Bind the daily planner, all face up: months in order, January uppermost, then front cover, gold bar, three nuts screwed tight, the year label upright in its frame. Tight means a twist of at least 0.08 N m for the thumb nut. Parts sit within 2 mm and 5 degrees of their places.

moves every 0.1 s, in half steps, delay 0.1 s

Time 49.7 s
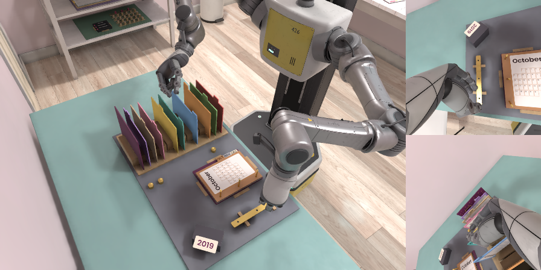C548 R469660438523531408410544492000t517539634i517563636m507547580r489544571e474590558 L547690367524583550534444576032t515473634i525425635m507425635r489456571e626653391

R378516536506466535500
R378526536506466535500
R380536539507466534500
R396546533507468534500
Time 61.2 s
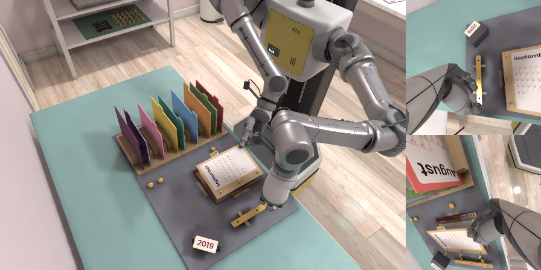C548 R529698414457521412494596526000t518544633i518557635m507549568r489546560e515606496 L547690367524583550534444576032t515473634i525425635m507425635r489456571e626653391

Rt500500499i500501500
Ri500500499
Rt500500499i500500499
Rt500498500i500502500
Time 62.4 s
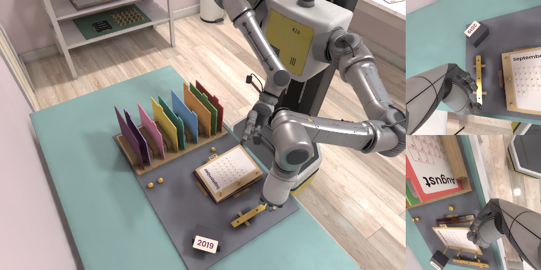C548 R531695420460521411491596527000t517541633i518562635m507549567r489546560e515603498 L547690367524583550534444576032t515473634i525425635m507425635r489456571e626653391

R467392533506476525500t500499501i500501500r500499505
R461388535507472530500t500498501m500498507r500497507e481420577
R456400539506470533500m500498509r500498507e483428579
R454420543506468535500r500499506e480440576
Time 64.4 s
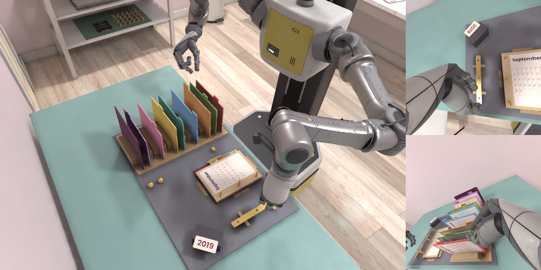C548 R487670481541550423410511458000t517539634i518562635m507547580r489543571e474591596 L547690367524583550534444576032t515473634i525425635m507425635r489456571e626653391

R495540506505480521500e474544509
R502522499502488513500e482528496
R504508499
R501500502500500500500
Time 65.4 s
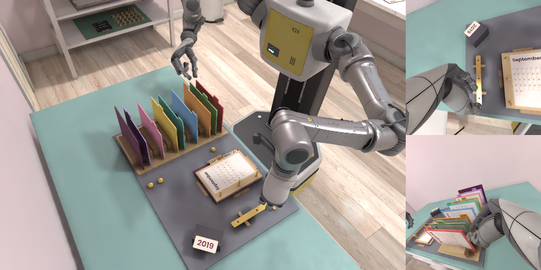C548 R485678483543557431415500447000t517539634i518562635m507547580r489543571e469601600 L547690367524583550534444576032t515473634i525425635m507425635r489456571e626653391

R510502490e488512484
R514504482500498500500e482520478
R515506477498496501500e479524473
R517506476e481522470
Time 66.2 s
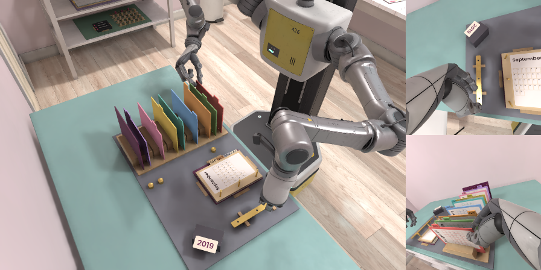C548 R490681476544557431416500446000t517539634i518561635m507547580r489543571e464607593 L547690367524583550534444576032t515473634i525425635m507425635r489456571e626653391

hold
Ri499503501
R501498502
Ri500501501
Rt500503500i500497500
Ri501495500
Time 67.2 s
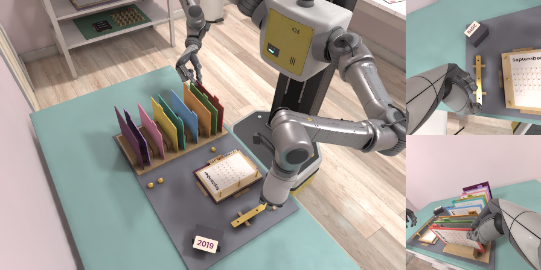C548 R490681475544557431416500446000t517541635i518558636m507547580r489543571e463608592 L547690367524583550534444576032t515473634i525425635m507425635r489456571e626653391

Rt505539477i508462475
Rt506542474i509460472m500500496r500500497
Rt506542474i509460472m500500497r500500497
R501496502t506541475i509459472m500500497r500500497
R501490502t505540476m500500497r500500497
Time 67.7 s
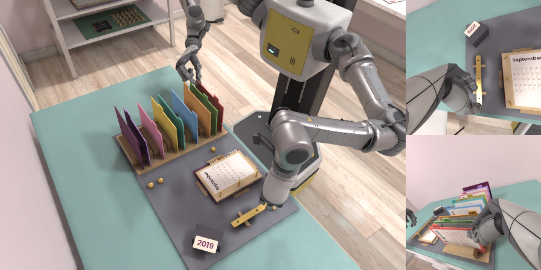C548 R490681475544557431416500446000t518544633i518556635m507547575r489544567e463608592 L547690367524583550534444576032t515473634i525425635m507425635r489456571e626653391

R501476502t505540476m500500497r500501497e504494509
R501448502t505540476m500500497r500501497e512484523
R501422504t505540476m500500497r500501497e523468533
R501394504t505540476m500500497
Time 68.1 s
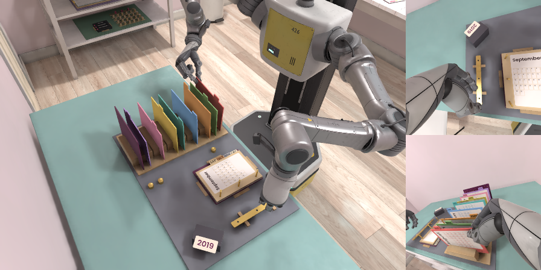C548 R490675475544557431416500446000t518544633i518556635m507547572r489544563e465606595 L547690367524583550534444576032t515473634i525425635m507425635r489456571e626653391

R501378502t505540476m500501498r500501498
R505374497499502496500t505540476m500501498
R507388490497506490500t505540476r500502499e549442514
R515422477496514481500t505540476
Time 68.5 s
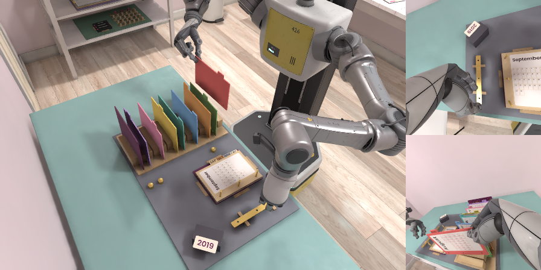C548 R491651475544557430415500447000t518544633i518556635m507548568r489545561e476591602 L547690367524583550534444576032t515473634i525425635m507425635r489456571e626653391

R523460464495522472500t505540476
R530484456493530466500t505540476
R535494453492534461500t505540476
R537498452491534460500t505540476
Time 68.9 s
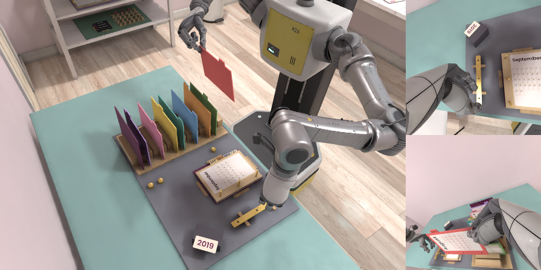C548 R495640468542546422410515460000t518545633i518556635m507548568r489547560e478586596 L547690367524583550534444576032t515473634i525425635m507425635r489456571e626653391

R538502450492534461500t505540476e498488408
R539508448492534461500t505540476e506488398
R542514445492534461500t505540476e507492389
R543518443491534460500t505540476e511498384
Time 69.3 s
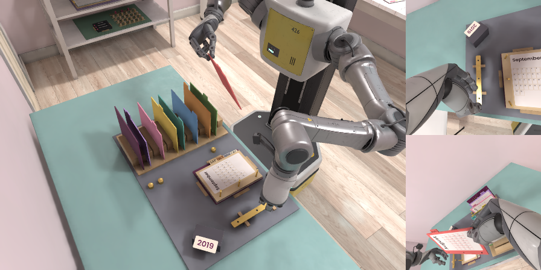C548 R502640456532531411410540482000t518545633i518556635m507548568r489547560e478584577 L547690367524583550534444576032t515473634i525425635m507425635r489456571e626653391

R544520441491534460500t505540476
R544522441492534461500t505540476
R544526441492536461500t505540476
R543536443492534461500t505540476e526526388
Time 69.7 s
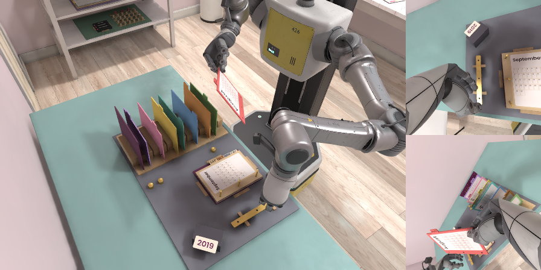C548 R511645442516519403424564500000t518545633i518556635m507548568r489547560e481584553 L547690367524583550534444576032t515473634i525425635m507425635r489456571e626653391

R542550445491534460500t505540476e528534391
R540562447489534461500t505540476
R539572448492534461500t505540476
R538578450492532461500t505540476
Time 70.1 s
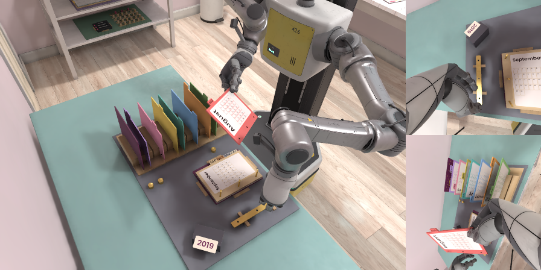C548 R519655429494511401447584512000t518545633i518556635m507548568r489547560e487591530 L547690367524583550534444576032t515473634i525425635m507425635r489456571e626653391

R537580452490532463500t505540476e525572411
R531582461493530466500t505540476e523572425
R525588470494526467500t505540476e516578437
R519590479493524470500t505540476e510578449
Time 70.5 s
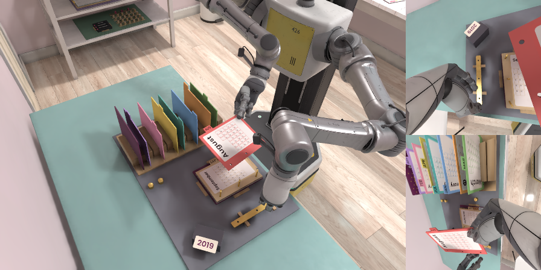C548 R526672419473510404475595517000t518545633i518556635m507548568r489547560e492605511 L547690367524583550534444576032t515473634i525425635m507425635r489456571e626653391

R514584482493522473500t505540476
R510562490496516481500t505540476
R507540495496508488500t505540476
R503518500498504494500t505540476
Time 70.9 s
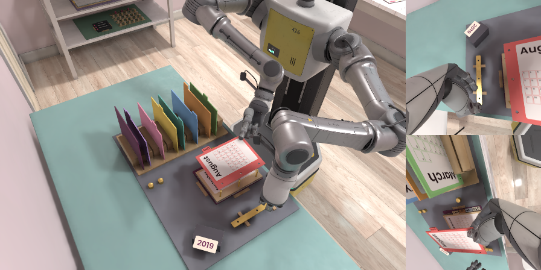C548 R528690414460513409497599516000t518545633i518556635m507548568r489547560e494620502 L547690367524583550534444576032t515473634i525425635m507425635r489456571e626653391

Rt505540476
Rt505540476
Rt505540476
Rt505540476i509458471
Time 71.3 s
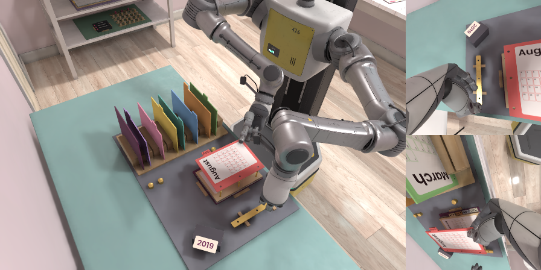C548 R529692414459514410500599515000t518545633i518556635m507548568r489547560e494622501 L547690367524583550534444576032t515473634i525425635m507425635r489456571e626653391

Rt505540476
Rt505540476
Rt505540476
Rt505540476
R500502503t505540476
R500508503t505540476
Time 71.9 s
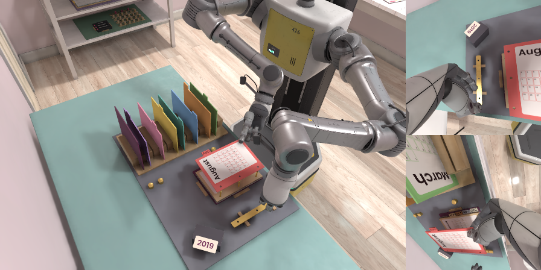C548 R529692414459514410500599515000t518545633i518556635m507548568r489547560e494622501 L547690367524583550534444576032t515473634i525425635m507425635r489456571e626653391

R501510504499498498500t505540476
R502510503t505540476
R501508504t505540476
R502506503t505540476
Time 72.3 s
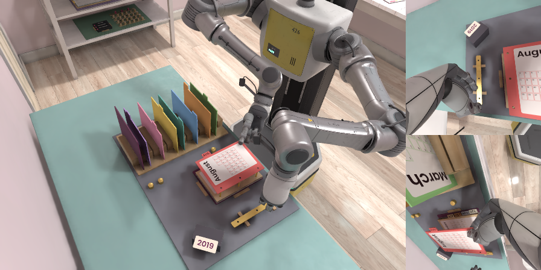C548 R529695414460514409501599515000t518545633i518556635m507548568r489547560e494624501 L547690367524583550534444576032t515473634i525425635m507425635r489456571e626653391

R502504503t505540476
R501504504t505540476
R498504501t505540476
R497502500t505540476
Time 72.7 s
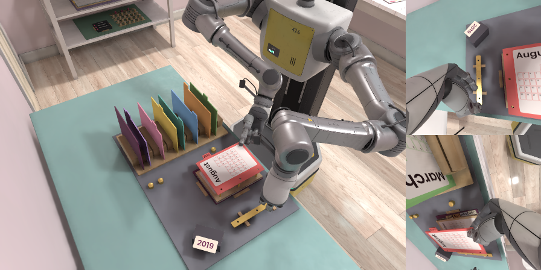C548 R529696414460514409500599515000t518545633i518556635m507548568r489547560e494625500 L547690367524583550534444576032t515473634i525425635m507425635r489456571e626653391

R498500501t505540476
R501500504503500500500t505539476
R502500503507500503500t505539476
R503500500506500505500t505539476
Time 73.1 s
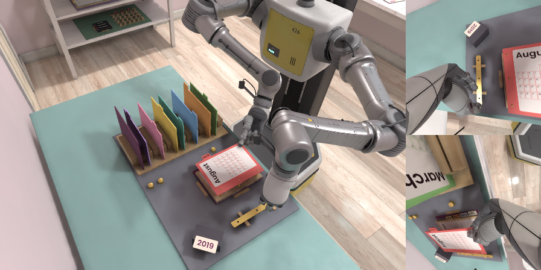C548 R529697414460515410500599516000t518545633i518556635m507548568r489547560e494625500 L547690367524583550534444576032t515473634i525425635m507425635r489456571e626653391

R503502500507500507500t505539477
R501502502510500507500t505539477
R501500502510500507500t505539477
R501500502509500506500t505539477
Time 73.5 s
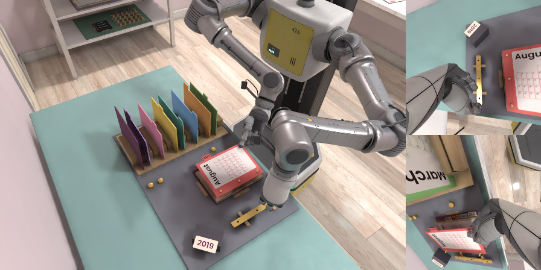C548 R529698414459519411496597522000t518545633i518557635m507548568r489547560e496625498 L547690367524583550534444576032t515473634i525425635m507425635r489456571e626653391

Rt505539477
Rt505539477
Rt505539477
Rt505539477
Rt505539477
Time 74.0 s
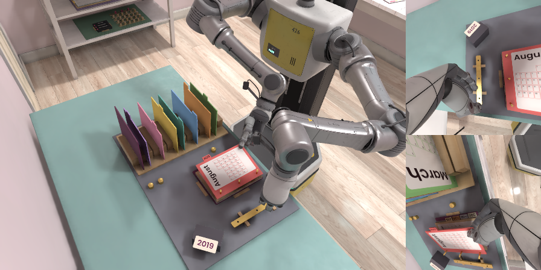C548 R529699414459522412494596526000t518545633i518557635m507548568r489547560e498625498 L547690367524583550534444576032t515473634i525425635m507425635r489456571e626653391

Rt505539477
Rt503531484i507466480
Rt501511496i502487495
Rt500500499i500501500
Rt500500499
Ri500501500
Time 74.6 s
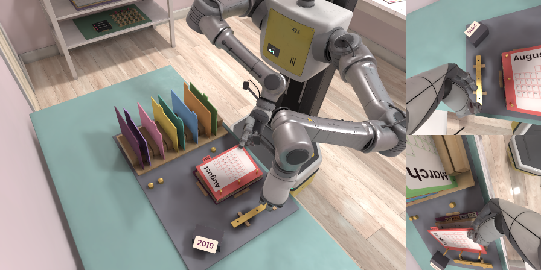C548 R529699414459521411494596526000t517542633i518558636m507548568r489547560e498625498 L547690367524583550534444576032t515473634i525425635m507425635r489456571e626653391

Rt500501500
Rt500498500i500502499
R503498508
R507496513i500502499
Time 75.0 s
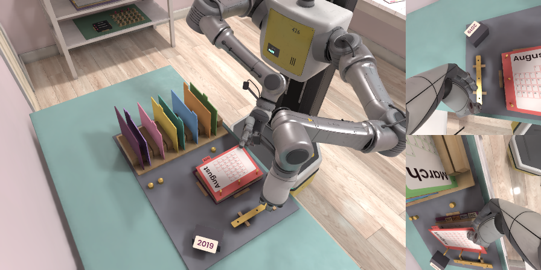C548 R529699414459521411494596526000t517541633i518560635m507548568r489547560e498625498 L547690367524583550534444576032t515473634i525425635m507425635r489456571e626653391

R511494522i500501500
R512486531500498503500e501484504
R503462535501492509500t500501500i500499500e499460516
R490432534503486515500i500499500
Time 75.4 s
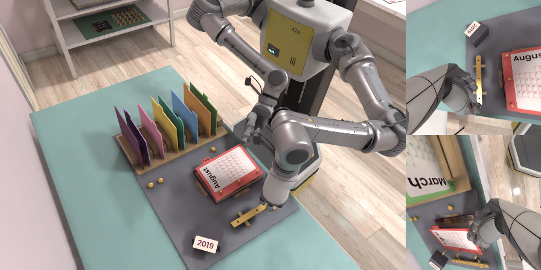C548 R531697419460521411492596526000t517540633i518562635m507548568r489547560e498623498 L547690367524583550534444576032t515473634i525425635m507425635r489456571e626653391

R477404533505480521500t500500501m500500502r500499503
R463386531505474528500t499498501i499501501m500497505r500499505
R450392530505470531500m500499507r500499506
R440408530506468533500m500500504r500499506e465432582
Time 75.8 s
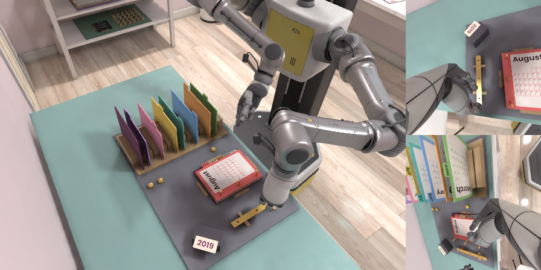C548 R526676425472518406471592526000t517540634i517562636m507546571r489546564e494607508 L547690367524583550534444576032t515473634i525425635m507425635r489456571e626653391

R430428530506468535500m500500503r500498505
R424442532507466537500m499500502r500498504
R420452533507464537500m499500502
R417460535507464537500m500500502e455478596
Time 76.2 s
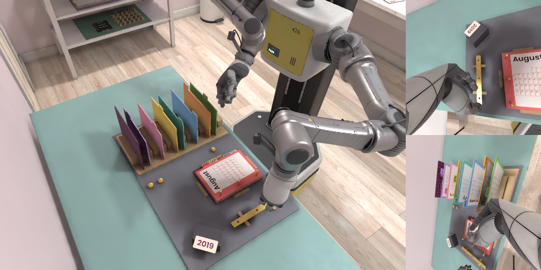C548 R512662431492518402443580520000t517539634i517562636m507547576r489544570e485595527 L547690367524583550534444576032t515473634i525425635m507425635r489456571e626653391

R415476539507466537500m500500502e457488595
R412490546507466537500m500500502e456500597
R410500549506464535500m500500502e459508601
R408504551506464535500m500500502e463510600
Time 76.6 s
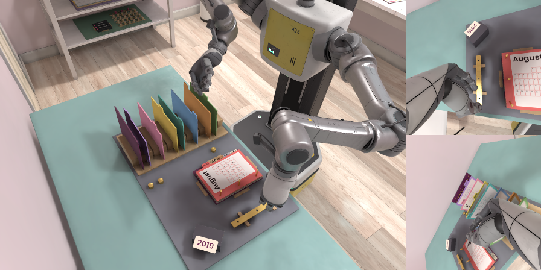C548 R494658439512524404420560505000t517539634i517562636m507547578r489543571e476592548 L547690367524583550534444576032t515473634i525425635m507425635r489456571e626653391

R408506551507466537500e471512594
R408508551507466537500e481510590
R407512552507464537500e488510580
R405520553507464537500e493508566
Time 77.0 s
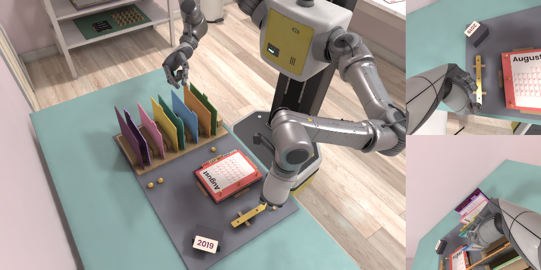C548 R475661450529534411409537484000t517539634i517562636m507547580r489543571e470594570 L547690367524583550534444576032t515473634i525425635m507425635r489456571e626653391

R405532556507464537500e494510551
R411542554507466537500e490518537
R429552541507466534500e480534520
R453556524506470533500
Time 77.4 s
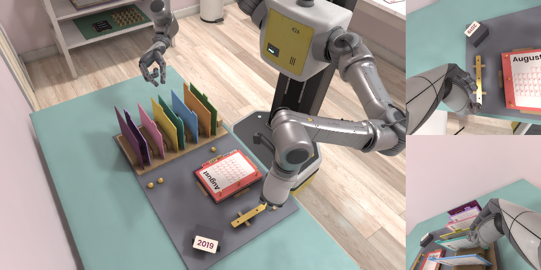C548 R456669461540548422409513461000t517539634i517562636m507547580r489543571e468596582 L547690367524583550534444576032t515473634i525425635m507425635r489456571e626653391

R479546508503478525500
R497530500502486516500
R503514498
R503502500501498502500
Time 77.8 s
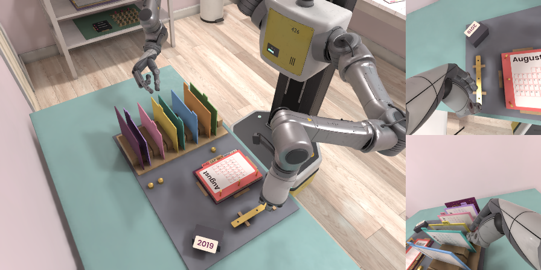C548 R452678463543557430415500447000t517539634i517562636m507547580r489543571e464604583 L547690367524583550534444576032t515473634i525425635m507425635r489456571e626653391

hold
hold
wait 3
R503498500
hold
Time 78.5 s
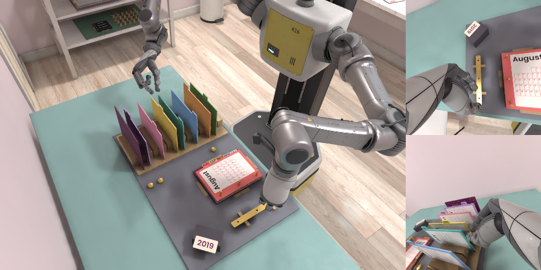C548 R452679463544557431415501447000t517539634i517562636m507547580r489543571e464604582 L547690367524583550534444576032t515473634i525425635m507425635r489456571e626653391

hold
hold
R505500497
R510502490498498501500
R516504481
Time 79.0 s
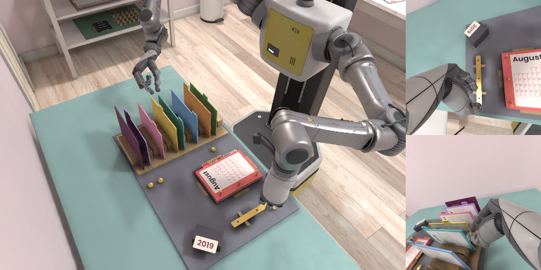C548 R453679462544557431415501447000t517539634i517562636m507547580r489543571e464604582 L547690367524583550534444576032t515473634i525425635m507425635r489456571e626653391

R519506474501498502500
R520504473
R518504477
R512502486
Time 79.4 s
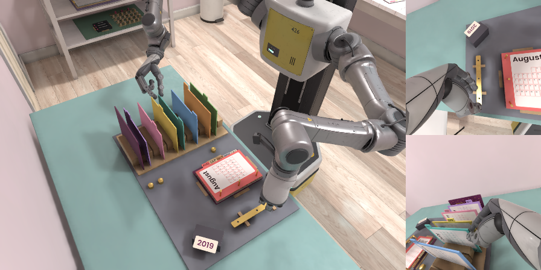C548 R456680457544558432416500446000t517539634i517562636m507547580r489543571e463605578 L547690367524583550534444576032t515473634i525425635m507425635r489456571e626653391

R505502494
R503500498
Ri500501500
hold
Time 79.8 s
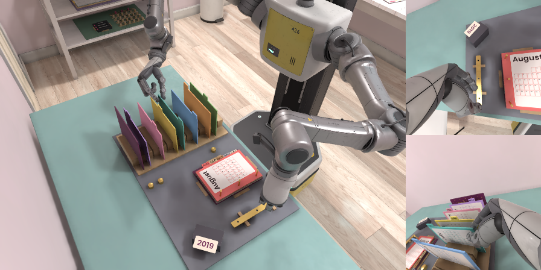C548 R458681454544558431416500446000t517539634i517562636m507547580r489543571e462607576 L547690367524583550534444576032t515473634i525425635m507425635r489456571e626653391

Ri500502500
Ri500499500
Rt500503500i500496500
hold
Rt501504501i501495500
Rt500502500i500498500
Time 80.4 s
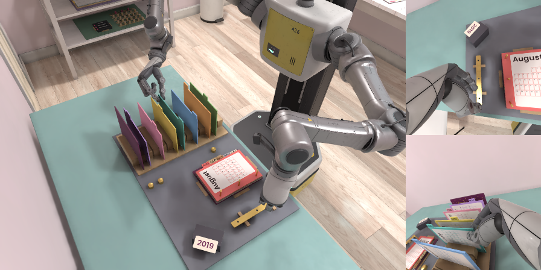C548 R458681454544558431416500446000t517541634i518559636m507547580r489543571e462607576 L547690367524583550534444576032t515473634i525425635m507425635r489456571e626653391

Rt501515494i503484493m500500499r500500499
R501498502t504531484i507468482m500500497r500500497
R501490502t506542474i510459471m500500496
R502474503t506542474i509460472r500500497
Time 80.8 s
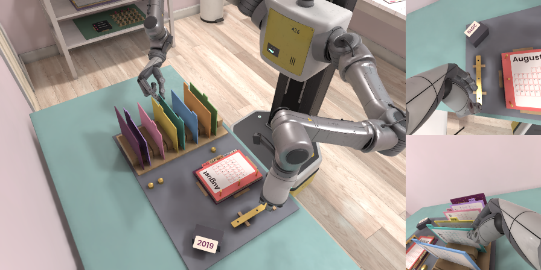C548 R458680454544558431416500446000t517543634i518556635m507547578r489543569e462607575 L547690367524583550534444576032t515473634i525425635m507425635r489456571e626653391

R502448503t506542475m500500497r500500497
R502422503t506541476i510459472m500500497r500500497
R501392502t505540476m500500497r500500497
R501374502t506540475m500500497r500501497
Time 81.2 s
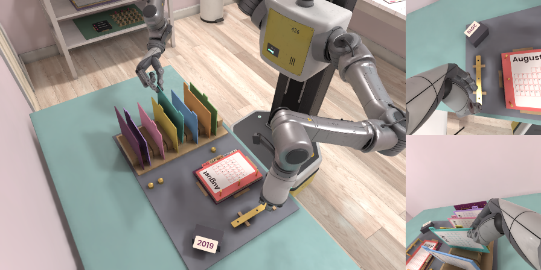C548 R458668454544558431416500446000t518544633i518556635m507547574r489543565e468597575 L547690367524583550534444576032t515473634i525425635m507425635r489456571e626653391

R506372498498502497500t506540476m500500497r500501497
R514388495499506491500t505540476i510458471m500500497
R528426487499516481500t505539476m500501497r500501498
R544460479495524472500t505539476
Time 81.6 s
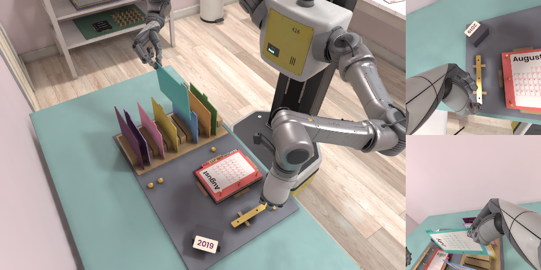C548 R460643453544555429414503449000t518545633i518557635m507547570r489545562e488574570 L547690367524583550534444576032t515473634i525425635m507425635r489456571e626653391

R556486472493530466500t505539476m500501498r500502499
R559496473492532461500t505539477m500501499
R563500472494534460500t505539477
R567504470494534460500t505539477e474520484
